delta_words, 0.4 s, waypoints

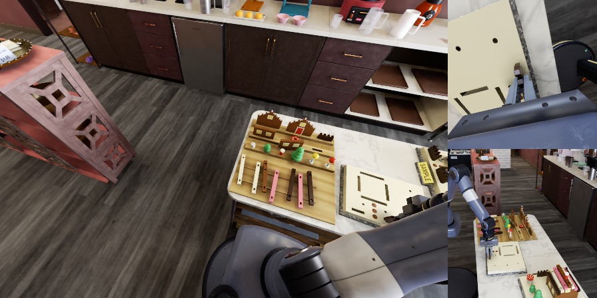R 640 688 155, -1 100 1, -38 0 -93, 10. Base. Camera 752, 0 82 57, 100 0 0

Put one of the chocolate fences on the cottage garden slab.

R down 9 tipaway 0 close 3 B500500500
